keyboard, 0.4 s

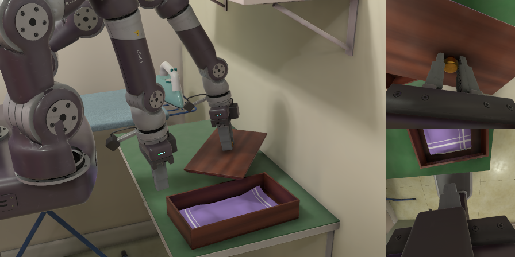R -88 531 941, 9 99 11, 40 6 -92, 0. L 82 559 1211, 17 98 -2, 21 -2 98, 25. Base. Camera 672, -1 39 92, 100 3 0

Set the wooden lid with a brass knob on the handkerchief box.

L> d4 s55 e15 x10
